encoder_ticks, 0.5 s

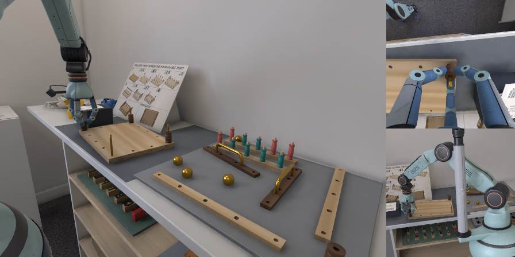R joints -55 45 82 -8 49 6, 316 487 52, 0 0 -100, 58 81 0, 16, tips 0 -17 146, 13 8 146, -13 8 146. Torso joints 280. Base. Camera 33 -362 284, 69 66 -30, 70 -71 3
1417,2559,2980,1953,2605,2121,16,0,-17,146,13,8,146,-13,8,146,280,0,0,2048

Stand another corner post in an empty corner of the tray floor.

1417,2559,2981,1952,2604,2121,27,0,-22,146,18,11,146,-19,11,146,280,0,0,2048
